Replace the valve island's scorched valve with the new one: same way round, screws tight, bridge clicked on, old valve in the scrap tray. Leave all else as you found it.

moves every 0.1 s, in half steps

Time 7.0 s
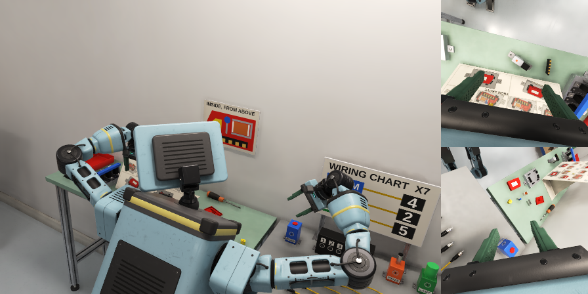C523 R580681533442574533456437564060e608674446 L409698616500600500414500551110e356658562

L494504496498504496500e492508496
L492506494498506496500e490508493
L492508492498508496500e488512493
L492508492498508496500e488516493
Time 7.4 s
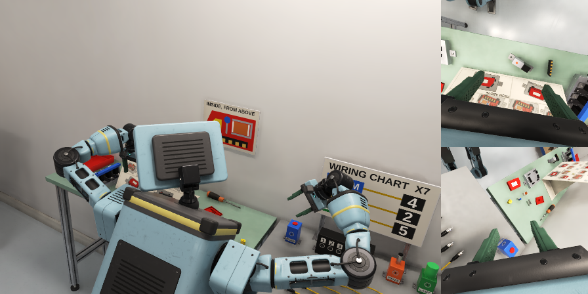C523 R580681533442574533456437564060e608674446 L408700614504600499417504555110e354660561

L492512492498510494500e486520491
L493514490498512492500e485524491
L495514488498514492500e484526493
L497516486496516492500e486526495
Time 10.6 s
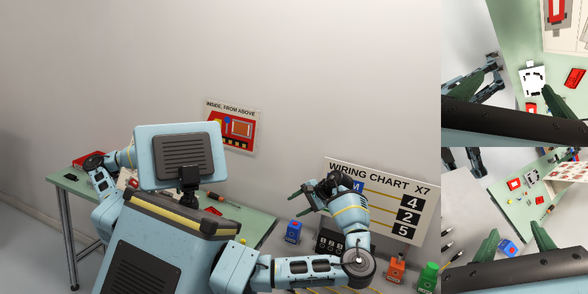C523 R580681533442574533456437564060e608674446 L450707582506600494585498553110e373679587

L505494490508518506500e512474503
L502494492508516504500e514482503
L502496494506512504500e510486503
L502498496504508504500
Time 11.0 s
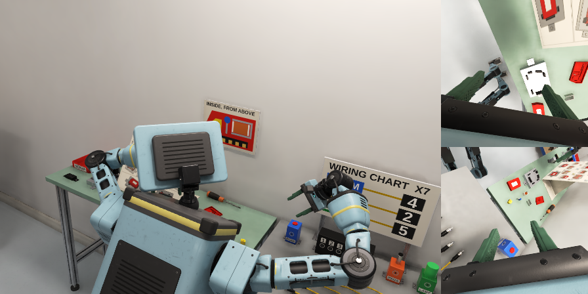C523 R580681533442574533456437564060e608674446 L450706581501600499590500543110e376674588

L500498498504506502500
L500498500502504502500
hold
hold
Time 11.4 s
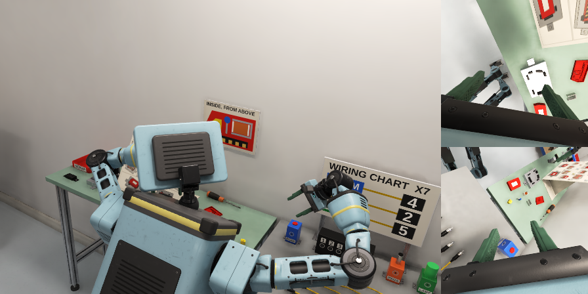C523 R580681533442574533456437564060e608674446 L450706581500600500591500541110e377673589

L515504509502496502460e514492507
L533506520504490504460e535482514
L556508533508484506460
L575510547510478509460
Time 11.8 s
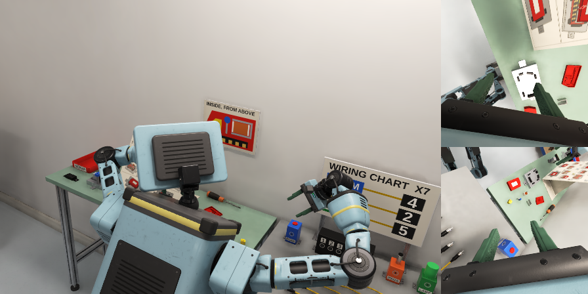C523 R579681533442574533456437564060e608674446 L462707587495600504586502551061e389669593

L589514555512474509472
L595516560514472509500e607480524
L595516562513472511500e609480517
L592516566511472511500e612488511
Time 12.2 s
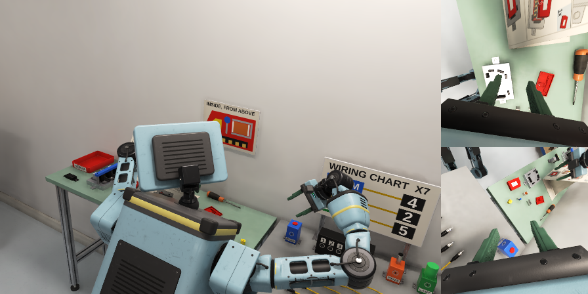C523 R580681533442574533456437564060e608674446 L479710599487599510575504566048e407666597

L588518569512474509500e606496504
L586520575512476509500e604502498
L581520581512478509500e607508492
L575522581512480507500e605516488
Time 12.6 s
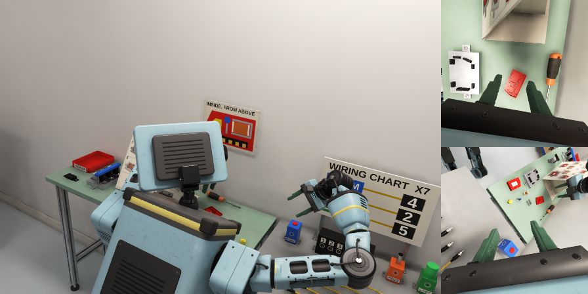C523 R580681533442574533456437564060e608674446 L498714615478596514561503579048e431667597

L566520576510482507500e599518482
L558518570510484505500e592516475
L552520563510486505500
L545530555508488504500
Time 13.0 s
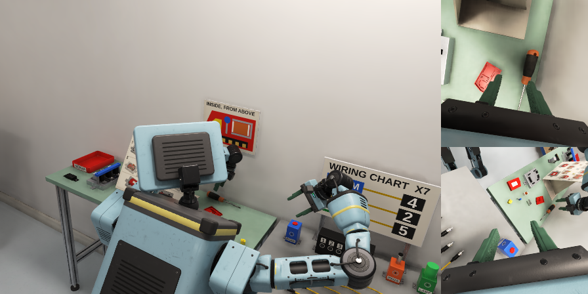C523 R579681533442574533456437564060e608674446 L510718629471595516551501586048e452671592

L537536546506490502500
L522538529504494500500
L507536510
L500528504
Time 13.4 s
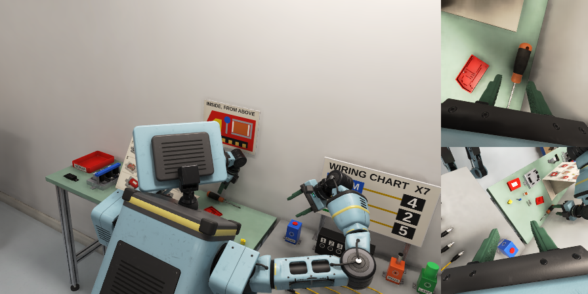C523 R579681533442574534456437564060e608674446 L514726634471594517548499588048e462677588

L500514504
hold
L500504502498498504500
hold
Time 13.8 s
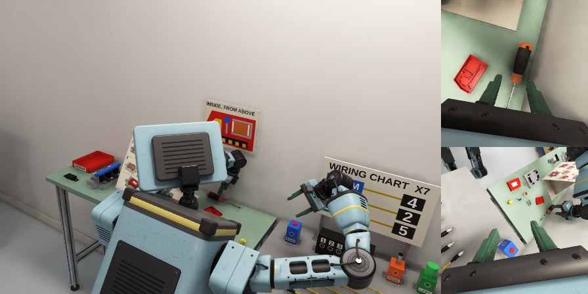C523 R579681533442574533456437564060e608674446 L514726634471594518548498588048e462678588

hold
L499524510496504504500
L499544516496506506500
L499564518494506508500
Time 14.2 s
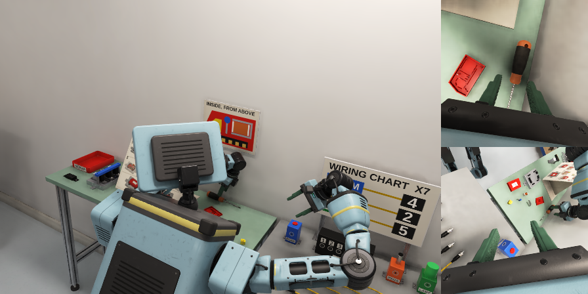C523 R579681532442574534456437564060e608674446 L514730635473594521551496586048e462679589

L497574520492506508500
L495578518
L504508508498500500500
L502504506496500506500
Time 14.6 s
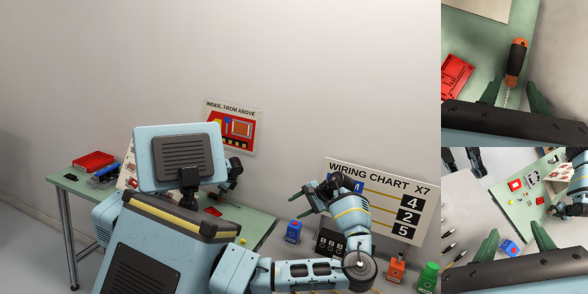C523 R580681532442574534456437564060e608674445 L515733637478593531554485583048e457681592

hold
hold
hold
L494518502492496504489
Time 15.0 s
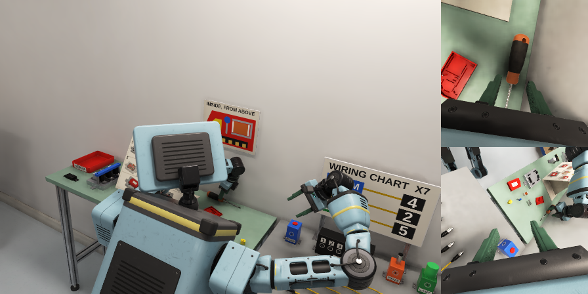C523 R579681532442574534456437564060e608674446 L516734636477593527553489584045e458681591

L492528502496496502500
L490532499
L492530500
L494526504498498502500
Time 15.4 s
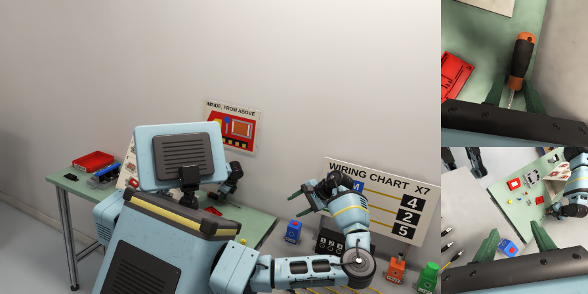C523 R580681533442574533456437564060e608674446 L514740636476594526552490585037e457684592

L496520506
L496514506
L496510504498500500463
hold
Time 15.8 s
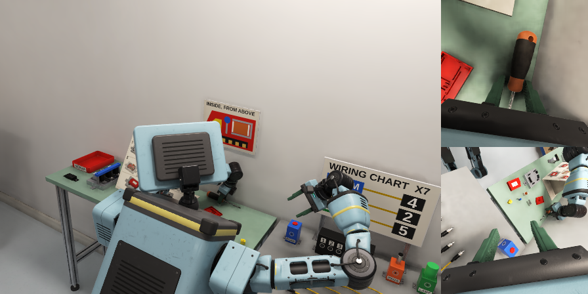C523 R580681533442574534456437564060e608674446 L514741636476594525552490585029e456685592

L496510504500498502500
hold
hold
hold
L492496496
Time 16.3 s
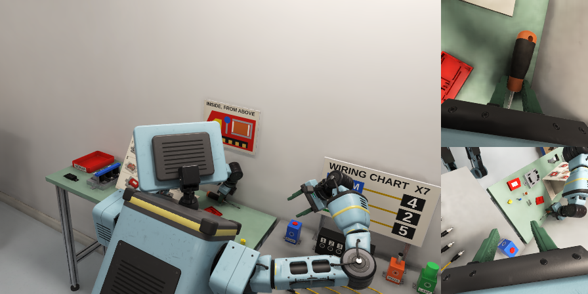C523 R579681533442574534456437564060e608674446 L514741636476594526551490585027e456685592

L487480485e476476507
L485458479
L489440477
L495420488
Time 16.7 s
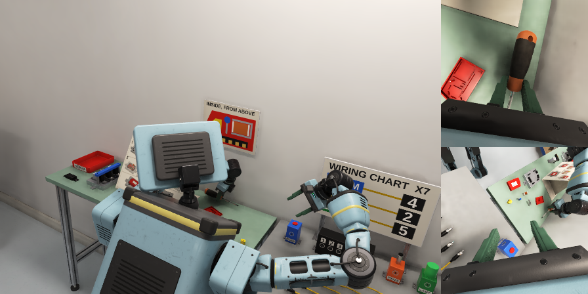C523 R579681533442574533456437564060e608674446 L511734633475593526551490585027e452680594

L500402494498496498500
L501396486497482490500e497448490
L502402472495464482500e490452491
L502430460491444475500e482468497
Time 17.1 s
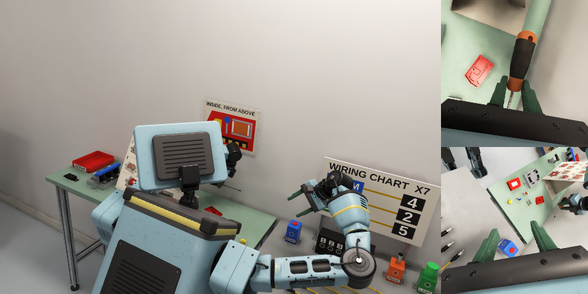C523 R580681533442574533456437564060e608674446 L511713629479596521538489592027e450669592

L505462452488432471500e474486506
L505480448486426473500e469498512
L505482446481426475500e465496512
L503484446477424479500
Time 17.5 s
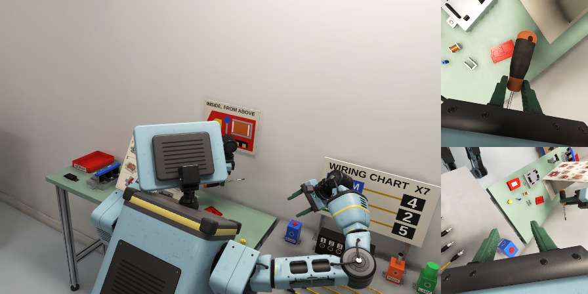C523 R580681533442574533456437564060e608674446 L512706618493600503484496599027e444667594

L505482446475424482500
L505482446473424486500
L505482446471426490500
L505482446466426494500e465502508
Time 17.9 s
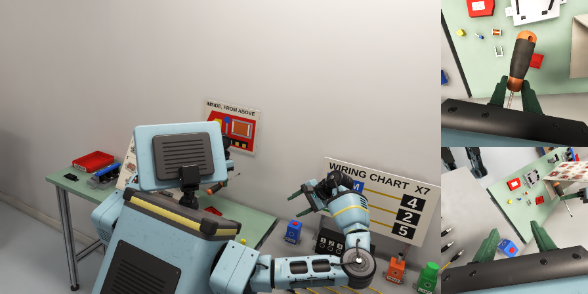C523 R580681533442574533456437564060e608674446 L513702606508598484435517574027e437668596

L505482448464426496500e463502508
L505480448462428500500e464500506
R498500502500500500524 L503480446460428504500
R485492509502500502500 L503478448457430507500
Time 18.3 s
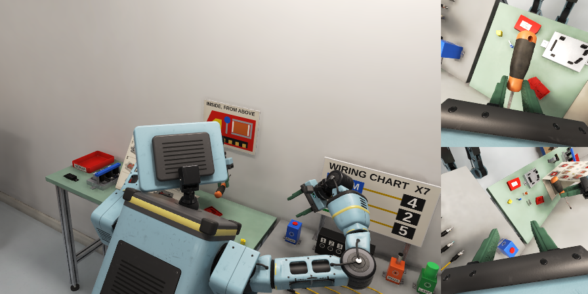C523 R579681533442574533456437564067e608674446 L514698595522591466407531522027e429668598

R469486518502500504500 L505478450453434509500
R446478531504500508500 L505478450451436511500
R427468544505500510500 L503478448449438515500e466504504
R415462549507500512500 L503478448447440519500e466500502
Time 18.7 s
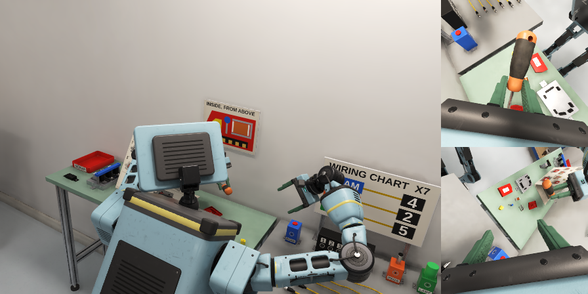C523 R569677539438570535460433562084e608671451 L515693583536579450408520466027e422670599

R407460553507500514500 L503476450447442521500e468504502
R407460555507500514500 L503478452447448523500e470510502
R409462555509500513500 L503480456449456521500e476520505
R413476553507502512500 L502484468459468518500e484522505
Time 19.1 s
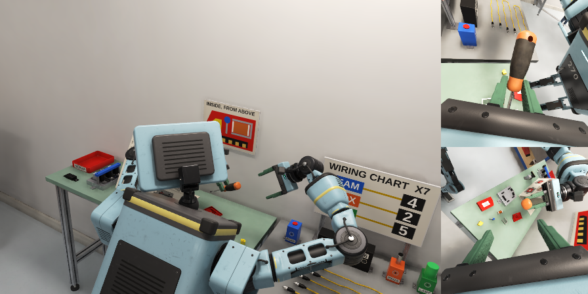C523 R549668551432562539466426558084e606666463 L515688573546563438428486432027e415672599

R417496549505502510500 L501488478471480512500e488510501
R427520542 L501494490486490507500e492502500
R436534536502500502500
R440542534
